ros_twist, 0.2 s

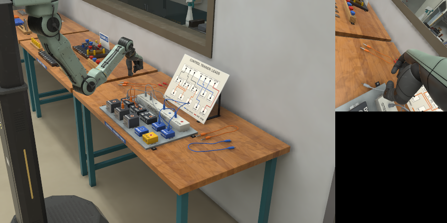R 649 260 172, 3 0 -100, 79 62 3, 14, tips 22 33 128, 23 80 131, 7 52 90, -13 48 80. Base. Camera -429 -1843 1078, 48 76 -44, 85 -53 1

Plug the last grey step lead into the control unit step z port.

twist: {linear: {x: -0.001, y: 0.029, z: -0.114}, angular: {x: 0.05, y: 0.19, z: -0.14}}
gripper: {position: 0.014}
thumb: {thumb_x: 0.000, thumb_y: 0.000, thumb_z: 0.000}
index: {index_x: 0.000, index_y: 0.000, index_z: 0.000}
middle: {middle_x: 0.000, middle_y: 0.000, middle_z: 0.000}
ring: {ring_x: 0.000, ring_y: 0.000, ring_z: 0.000}
cmd_vel: {linear: {x: 0.000, y: 0.000}, angular: {z: 0.00}}
